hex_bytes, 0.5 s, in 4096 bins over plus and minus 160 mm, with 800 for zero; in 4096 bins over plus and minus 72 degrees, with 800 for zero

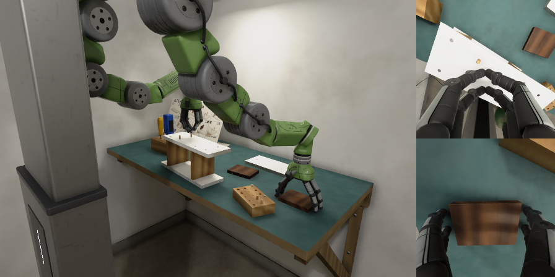R 331 490 878, 0 100 0, -69 0 72, 126, tips 18 -76 145, 18 76 146, -18 77 145, -18 -76 145. L -74 294 1166, 0 100 0, 93 0 -36, 0, tips 18 5 146, 18 -7 146, -18 -6 146, -18 6 146. Base. Camera 503, 0 28 96, 100 0 0

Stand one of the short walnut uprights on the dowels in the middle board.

80080080080080080031B8008768248006B682B8006A183280096182C800800800800800800FFF8008008008008008008007F27FE8008187FF800800800
